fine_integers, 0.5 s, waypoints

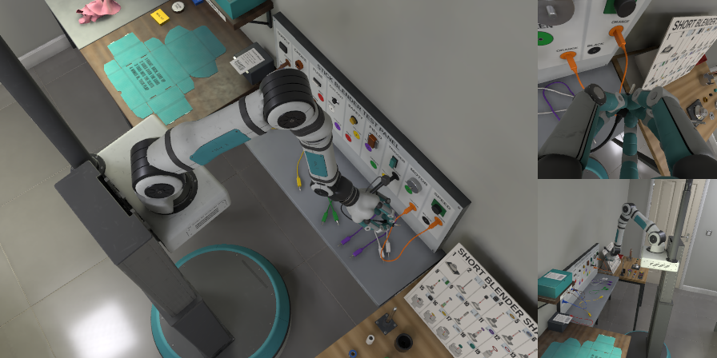R 497 -373 256, 39 -65 -66, -92 -31 -23, 6, tips 0 -9 142, 7 -2 141, 6 8 142, -4 13 143, -12 -8 144. Base. Camera -69 -649 1692, 25 38 -89, 75 -66 -7
49659,-37332,25572,20485,-16316,11182,582,0,-896,14155,682,-167,14052,571,821,14198,-373,1325,14330,-1155,-850,14360,0,0,0

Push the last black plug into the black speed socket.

53666,-39755,24307,26113,-10514,12650,792,0,507,13139,-1393,505,12278,-913,-1276,12204,825,-1172,12231,1430,559,12166,18,-8,2
